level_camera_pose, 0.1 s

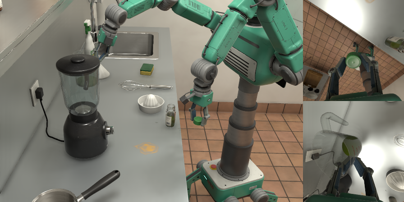R -230 577 1352, -40 91 -7, 87 40 27, 6. L 201 701 1046, 0 100 1, -69 0 73, 38. Camera 807, 1 51 86, 100 -2 0
R442644588460591493587540527006 L550675511500600501431500573038

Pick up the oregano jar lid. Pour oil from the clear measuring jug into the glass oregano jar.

R437648592460592497591540512001 L550675511500600501431500573029
